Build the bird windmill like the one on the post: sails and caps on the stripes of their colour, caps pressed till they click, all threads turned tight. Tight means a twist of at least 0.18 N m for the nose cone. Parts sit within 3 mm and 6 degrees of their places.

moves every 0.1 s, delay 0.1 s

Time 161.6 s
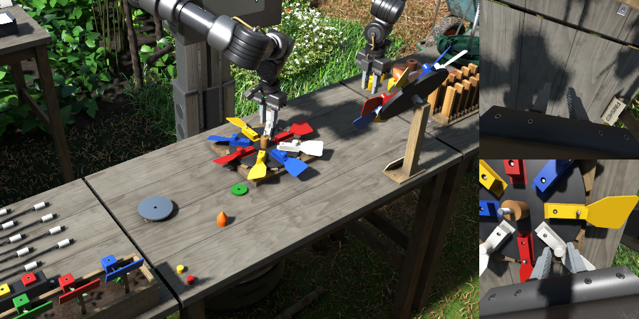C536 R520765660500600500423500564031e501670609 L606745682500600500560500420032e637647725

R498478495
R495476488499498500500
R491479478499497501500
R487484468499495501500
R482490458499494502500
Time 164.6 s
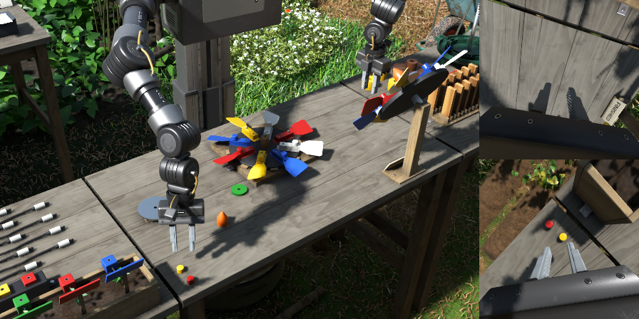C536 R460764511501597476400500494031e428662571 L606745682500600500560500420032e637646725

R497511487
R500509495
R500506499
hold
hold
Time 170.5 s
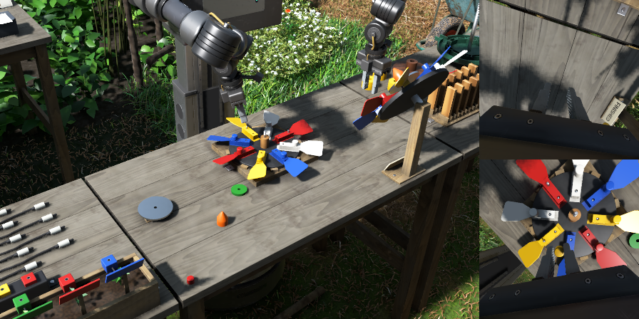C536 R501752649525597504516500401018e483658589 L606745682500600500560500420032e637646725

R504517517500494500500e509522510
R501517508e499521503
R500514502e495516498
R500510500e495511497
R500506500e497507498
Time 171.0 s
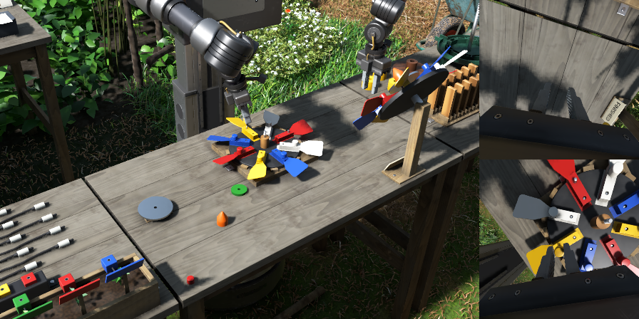C536 R503759657525597506526500403018e488668595 L606745682500600500560500420032e637646725

Re499502499
hold
hold
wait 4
R500502500
R501504500
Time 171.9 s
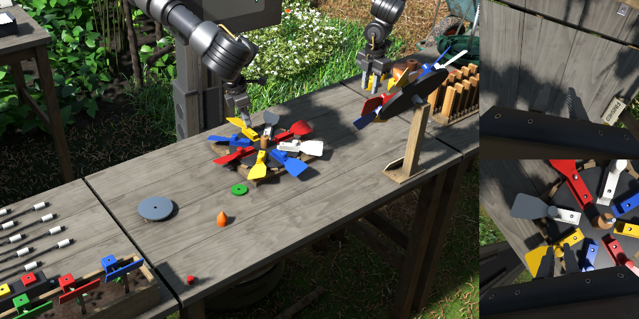C536 R503761657525597506525500403018e488670595 L606745682500600500560500420032e637646725

R500505500
R500504500
R500504500
R500504500
R500505500
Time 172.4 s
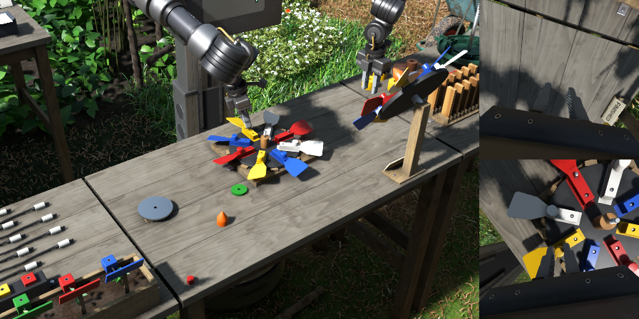C536 R503763657525597506525500403018e486672594 L606745682500600500560500420032e637646725

R499505500
R499504500
R499503500
R499502500
hold
hold
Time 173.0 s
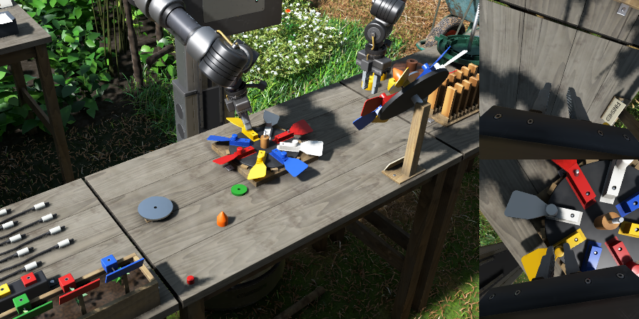C536 R503765657525597506525499403018e485674594 L606745682500600500560500420032e637646725

R500502500501499500514
hold
R499502500500500500500
hold
hold
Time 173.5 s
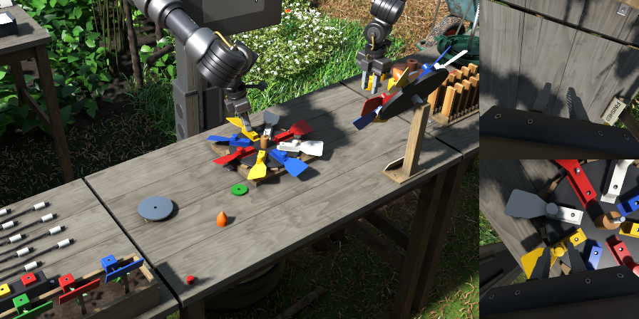C536 R503765657525597507526500403032e484675593 L606745682500600500560500420032e637647725

R501500500
R500498500
R500495500
R500489499
R499483499
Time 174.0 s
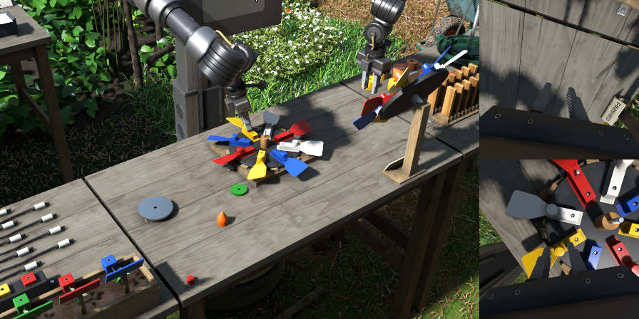C536 R503764657525597507526500403032e485674594 L606745682500600500560500420032e637646725

R496479496e508474499
R492476489500500501500e500470493
R486479480500500502500
R479484471499500503500
R472492462499500503500
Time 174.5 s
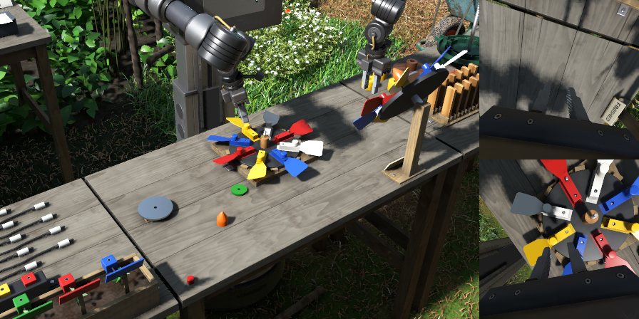C536 R499753651524597506526500403032e485662590 L606745682500600500560500420032e637647725

R468498455499500503500
R465502451499500504500
R464504450499500504500e420494471
R463505450499500504500e418494479
R464505450499500504500e421493487
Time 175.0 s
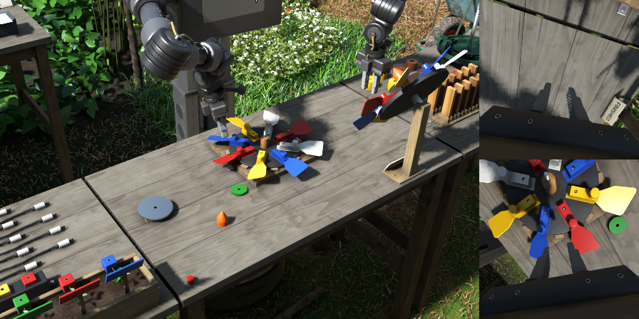C536 R482753627517598505526500403032e451658574 L606745682500600500560500420032e637647725

R465505450499500504500e426494495
R465506450499500504500e429500502
R464506451499500504500
R463506450499500504500
R465506450498500504500
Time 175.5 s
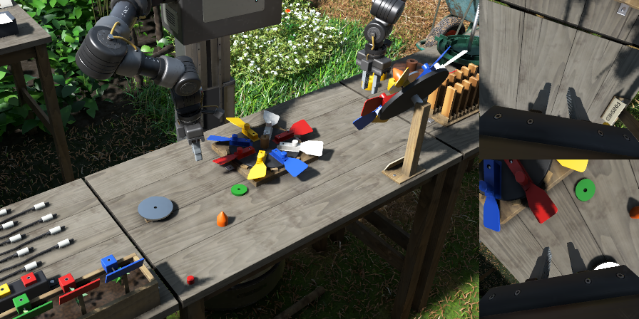C536 R463756601510599503526501403032e412656572 L606745682500600500560500420032e637646725

R465506450498500504500
R466506451498500504500
R466506451499500504500e473500509
R468507456499500504500e480505508
R472510462499500503500e488504505
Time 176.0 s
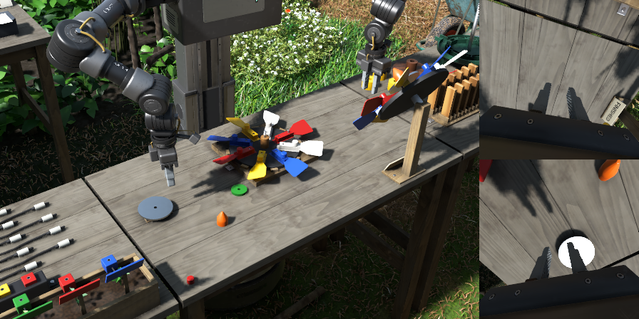C536 R445759575504600502526501403032e393654577 L606745682500600500560500420032e637647725

R479512470499500502500
R486512479499500502500
R492509488
R497508496
R499505500499500500500
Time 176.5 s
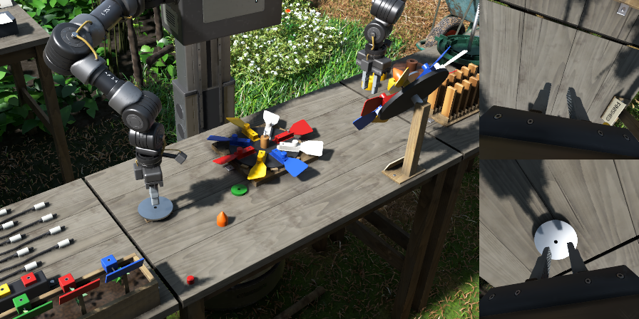C536 R436765563500600501526501403032e391656578 L606745682500600500560500420032e637647725

hold
R500500500
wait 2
R500501500500500500540
R500501501500500500540
R500501502500500500540
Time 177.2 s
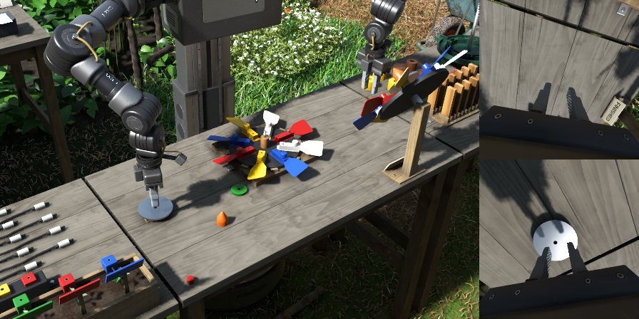C536 R436766563500600500526500403032e391657578 L606745682500600500560500420032e637647725

R500502502500500500540
R500503503500500500540
R499503503500500500540
R499504503500500500530
R499505503
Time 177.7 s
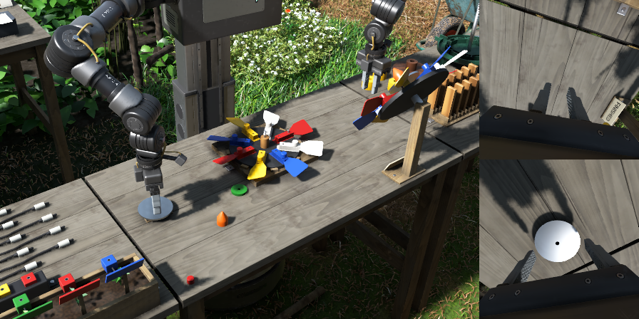C536 R436767565500600500526500403102e391658578 L606745682500600500560500420032e637647725

R500509502
R500512501
R500515501
R500516500
R500513500
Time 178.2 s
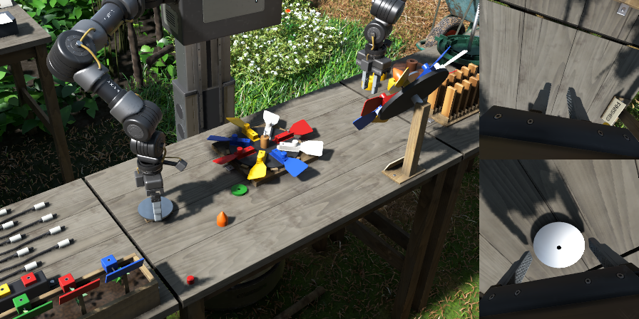C536 R436773565500600500526500403110e392661578 L606745682500600500560500420032e637647725

R500508500
hold
R500501500
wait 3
R500499500500500500460
R500499500500500500460
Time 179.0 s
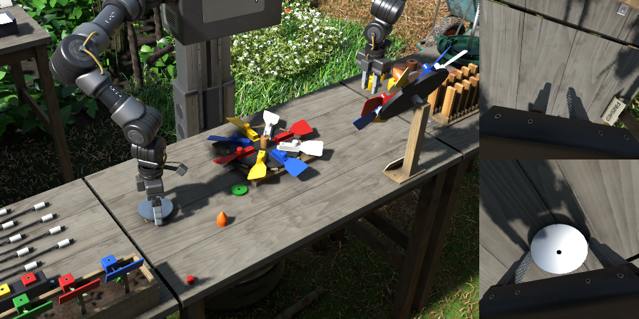C536 R436776565500600500526500403110e393664578 L606745682500600500560500420032e637647725

R500500500500500500460
R500500500500500500460
R500500500500500500460
R500500500500500500490
R500498500500500500490
R500495500500500500490
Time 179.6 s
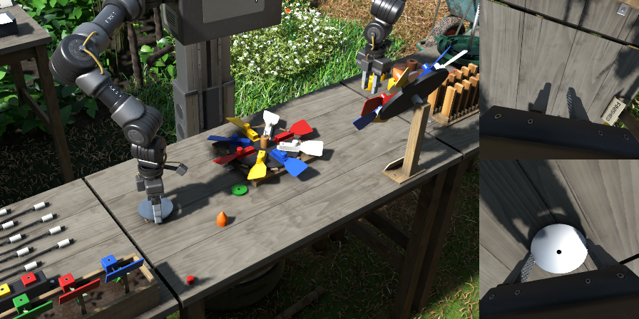C536 R436776565500600500526500403094e393664578 L606745682500600500560500420032e637647725

R500489500
R501482501
R505477505
R511475511
R519476518
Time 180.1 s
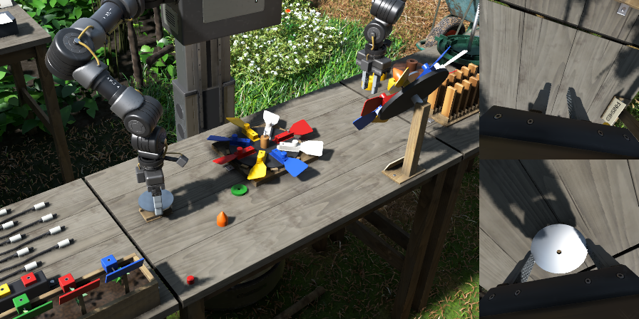C536 R437768567500600500526500403094e391660578 L606745682500600500560500420032e637647725

R529479525
R537484532e529493489
R543488538
R546490541
R547491542
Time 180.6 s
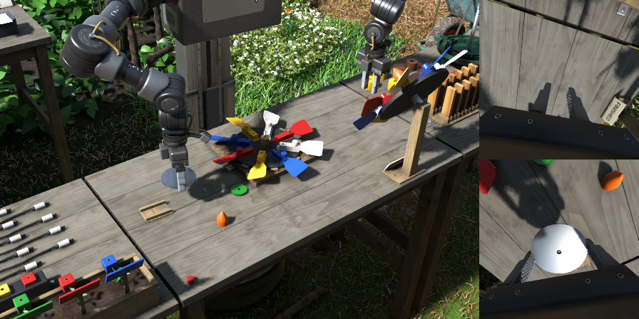C536 R455759582500600500526500403094e402656574 L606745682500600500560500420032e637647725

R547492542
R547492543e564500495
R547492542
R547491542
R547492543
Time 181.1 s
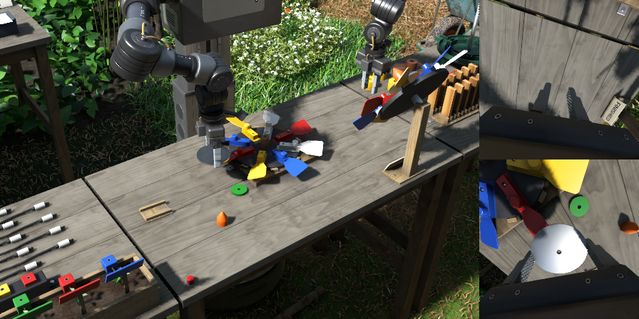C536 R479755604500600500526500403094e433657571 L606745682500600500560500420032e637646725

R546493542
R547494541
R546494541e563498525
R543497539e562489530
R538501535e553490530
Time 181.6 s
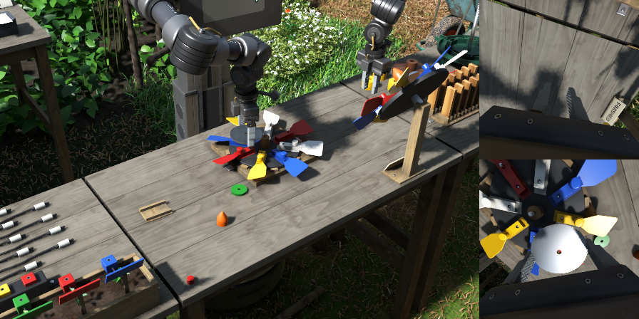C536 R504752625500600500526500403094e468658580 L606745682500600500560500420032e637647725

R531504527e537498524
R522506519
R513506512
R506506505
R501504501
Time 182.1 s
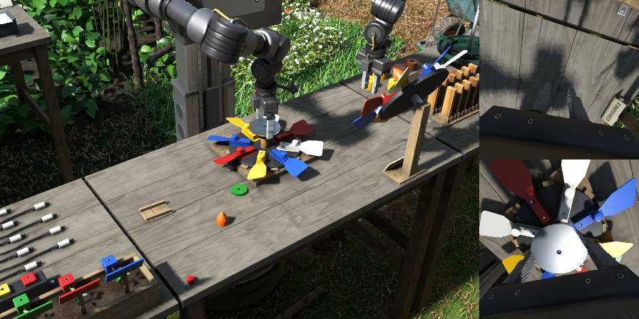C536 R516754637500600500526500403094e487657591 L606745682500600500560500420032e637646725

R500502500
hold
hold
R499500500
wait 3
R500501500
R500503500
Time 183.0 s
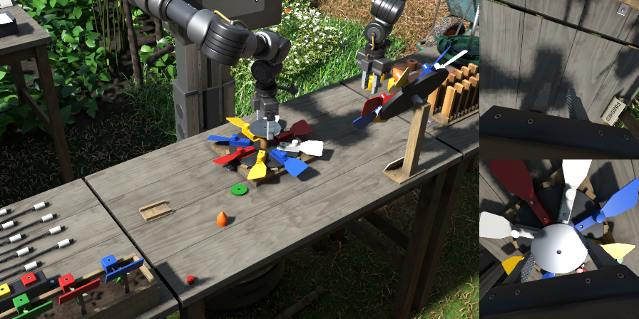C536 R516755637500600500526500403094e487658592 L606745682500600500560500420032e637646725

R499504500
R499504500
R500504500
R500504500
R500504500
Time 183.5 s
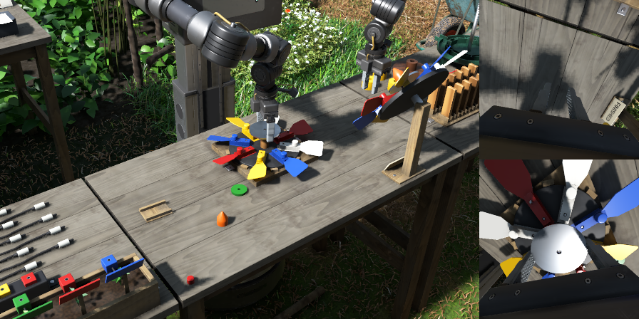C536 R516757637500600500526500403094e487660592 L606745682500600500560500420032e637646725

R500505500
hold
hold
hold
R500501500
R500503500
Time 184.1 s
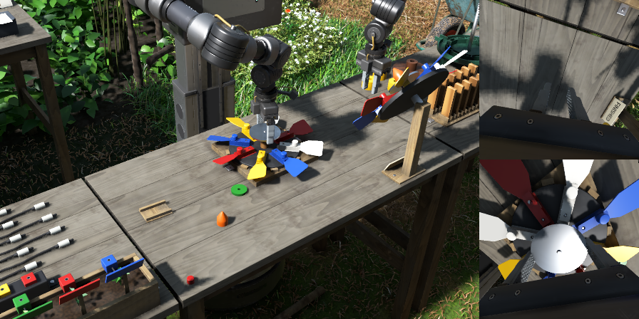C536 R516759637500600500526500403094e487661592 L606745682500600500560500420032e637646725

R499505500
R499506500
R500505500
R500503500
hold
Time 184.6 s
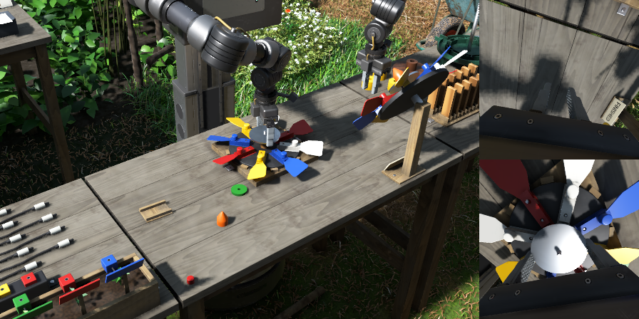C536 R516761637500600500526500403094e487663592 L606745682500600500560500420032e637646725

hold
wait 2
R500501500
R500503500
R500503500
R500502500
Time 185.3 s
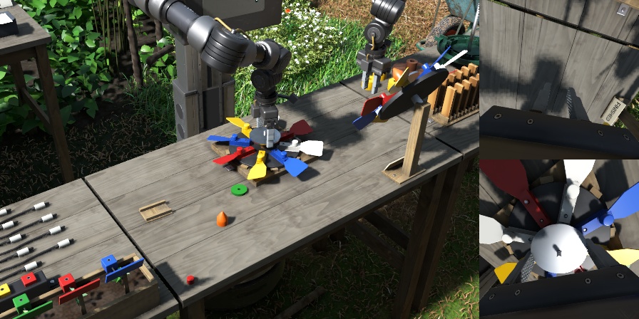C536 R516762637500600500526500403094e487664592 L606745682500600500560500420032e637646725

R499502500
hold
hold
R500501500500500500516 L500500500500500500532
hold
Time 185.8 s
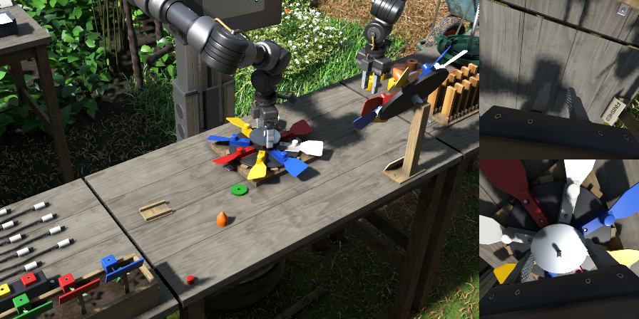C536 R516763637500600500526500403094e486665592 L606745682500600500560500420032e637646725

hold
hold
hold
hold
R499498500 L497500498
R499494500 L493500495500500501500
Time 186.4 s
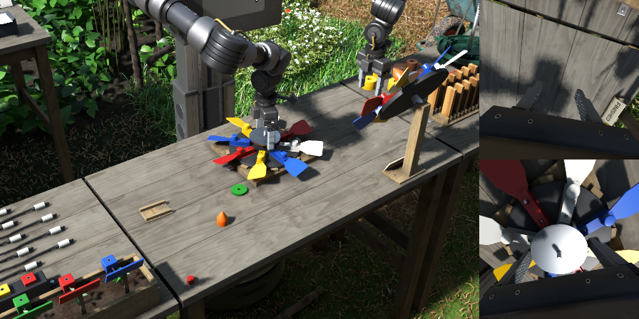C536 R516763637500600500526500403110e487665593 L606745682500600500560500420064e637646725

R499489498 L486501489499500502500
R499485496500501500500 L479502482498500502500
R496482490500504499500 L470503475498500503500
R493481481501506498500 L462503468497500504500e494503455
R489484470501510497500 L456503463496500505500e491503450
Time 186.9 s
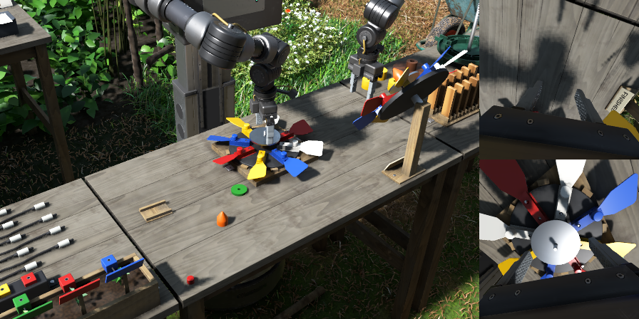C536 R515756634501600500522500403110e485660590 L596746673496600497560500420064e636648715

R485489459501513496500 L454503460496500505500
R482494451501516494500 L452504459496500505500
R481499445500518494500 L452504460496500505500
R480502443500519494500e440498477 L453504460496500505500
R480504442499519494500e442499482 L454504460496500506500
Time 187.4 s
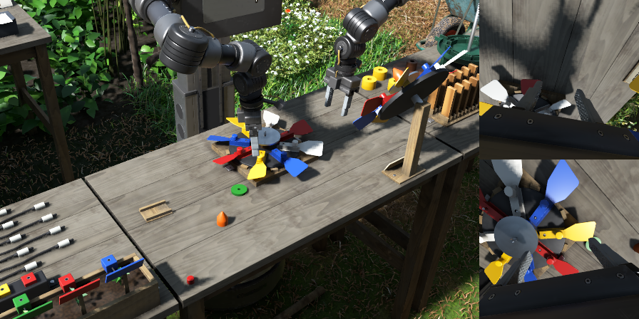C536 R507752610510600500496500400110e462656577 L572748653488599491560500420064e629651688

R480504441499519493500e443500487 L453504460496500506500
R479506442498519494500 L453503461496500505500
R479506441498519494500 L453503461495500505500e471510463
R479506441498519494500 L454503461495500505500
R479505441497519494500 L454502461496500505500
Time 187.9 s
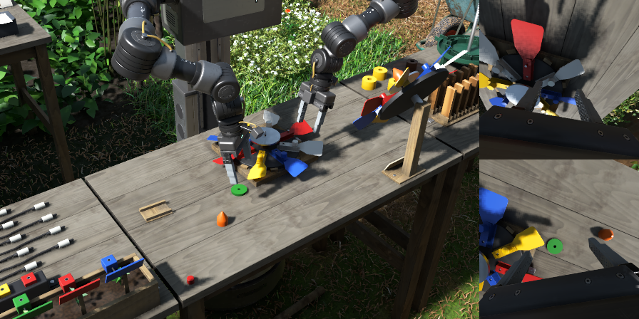C536 R496755580520598492462500407110e434656571 L547751632479596484560500420064e615657667

R479505441496519494500 L454501461496500505500
R479505441496520494500 L453501460495500506500
R479505440496520495500 L454502461495500505500
R479505441495519495500 L455505461496500505500e465511476
R479505441495518495500 L456508462496500505500
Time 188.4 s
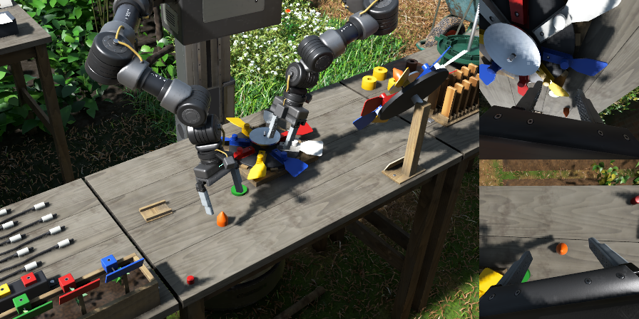C536 R485758548524595479432501426110e417660572 L522752611470593477560500420064e598664652

R479505440494519496500 L456512462496500505500
R478505440494519496500e500506501 L458516464496500505500
R479506441494519497500 L462520467496500504500
R479505442494519497500 L469523472496500503500
R481507448494517497500 L477522479497500503500
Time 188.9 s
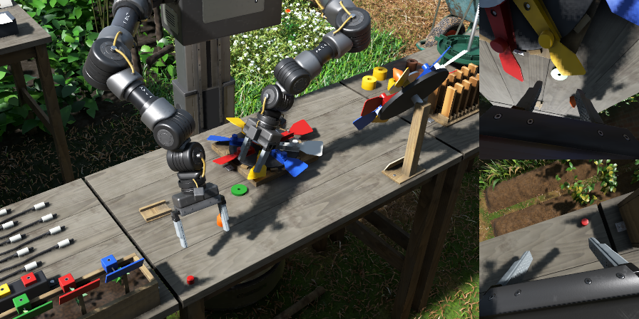C536 R473761517520590462412500453110e415664572 L500760593462588472560500420064e578673642

R483509455495515498500 L485519486
R489511466496511499500 L492514492
R494511477497508500500 L497510497499500500500
R497510487498505500500 L501506500
R500508495 L501502501
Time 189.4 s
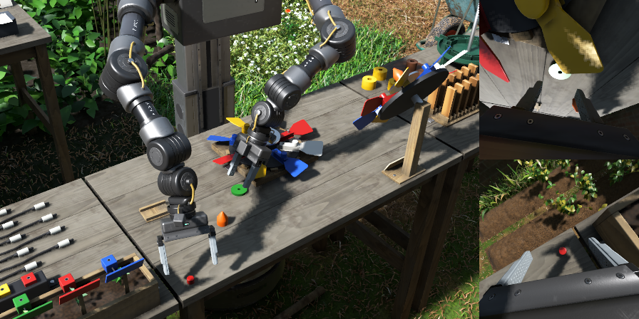C536 R466766498513587453404500473110e424672573 L494768587460587470560500420064e568680641

R501505500
R501502500
hold
hold
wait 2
R500500501500500500460 L500501501
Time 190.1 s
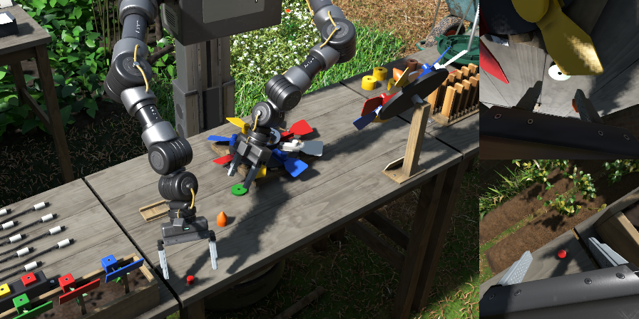C536 R466768497513587452403500474110e426674574 L494768587460587470560500420064e568681641

R500500501500500500460 L500502501
R499501502500500500460 L501504502
R499502502500500500460 L501506502
R499503502500500500460 L501510502
R499503502500500500460 L500512502
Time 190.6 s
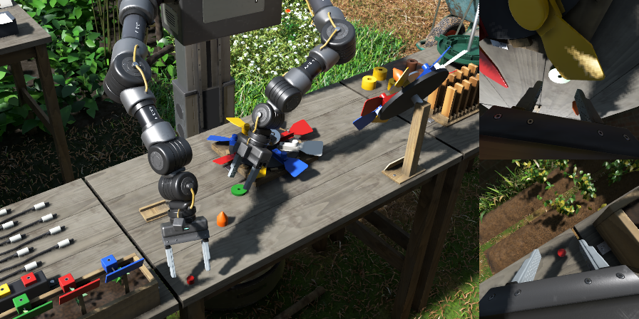C536 R466769498513587452403500474067e426675574 L495770588460587470560500420064e568682641

R499503502500500500472 L500514502
R499503502 L500513501
R499506502 L500510500
R499509501 L500507500
R500512500
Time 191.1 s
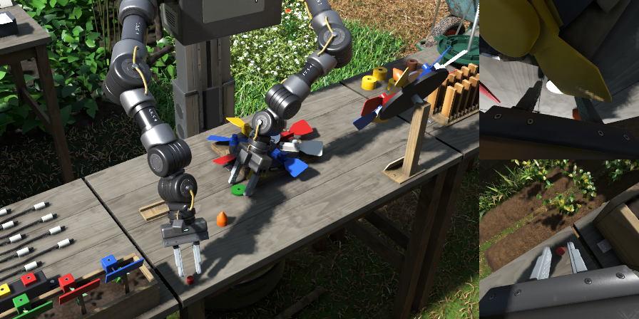C536 R465771499513587452403500474032e425676574 L495776588460587470560500420064e566686643

R501513500
R501512501
R500507500
R500503500
hold
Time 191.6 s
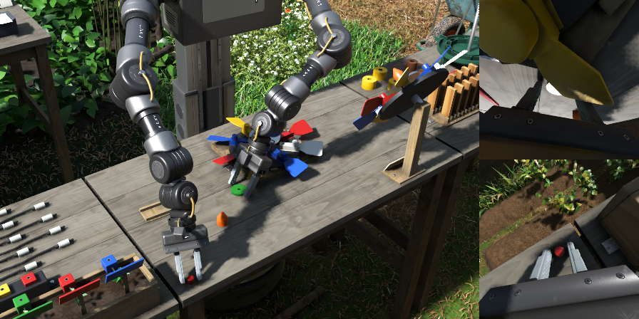C536 R465776499513587452403500474032e429680576 L495777589460587470560500420064e566686643

hold
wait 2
R500499500500500500468 L500500500500500500460
L500500500500500500460
R500500501 L500500500500500501460
L500500500500500501460
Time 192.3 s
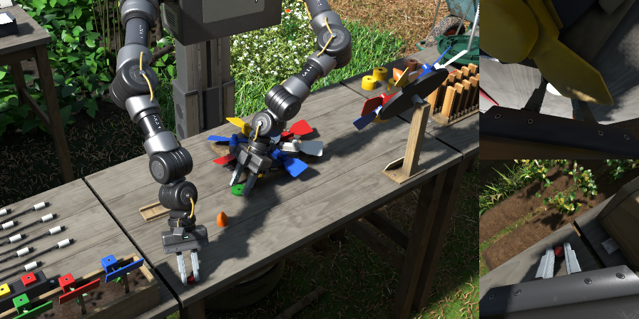C536 R465777499513587452403500474018e429681576 L495777589460587470560500420044e566686643

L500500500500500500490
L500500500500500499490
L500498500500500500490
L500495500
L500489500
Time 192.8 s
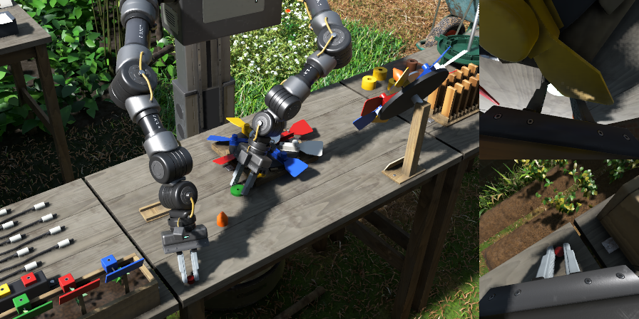C536 R465777499513587452403500474018e428681576 L495776589460587470560500420044e566686643

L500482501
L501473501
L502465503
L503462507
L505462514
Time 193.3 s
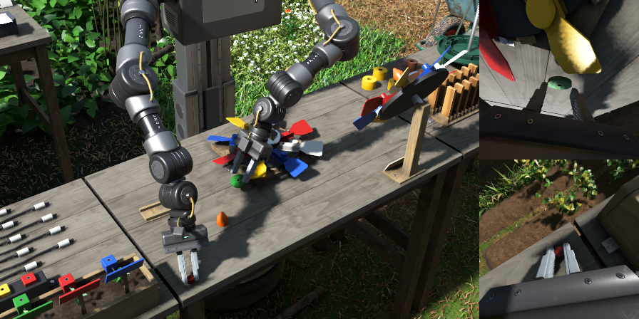C536 R465777499513587452403500474018e428681576 L495763589460586470560500420041e570679641

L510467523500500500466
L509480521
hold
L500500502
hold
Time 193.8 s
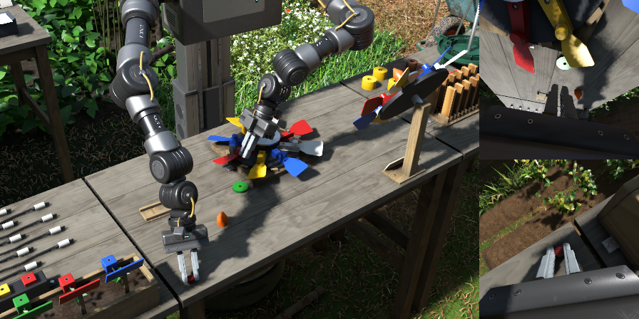C536 R465777499513587452403500474018e428681576 L499752597460586469560500420000e580671643

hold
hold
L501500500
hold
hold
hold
